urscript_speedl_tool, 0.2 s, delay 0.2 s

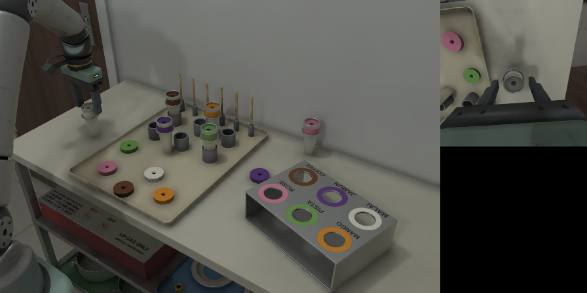R -372 636 1112, 0 100 0, -81 0 58, 62. Base. Camera 735, -1 57 82, 100 2 0

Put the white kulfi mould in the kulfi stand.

speedl(in_tool([0.000, 0.000, 0.000, 0.00, 0.00, 0.00]), a=5)
rq_move(111)
set_base([0.000, 0.000, 0.00])
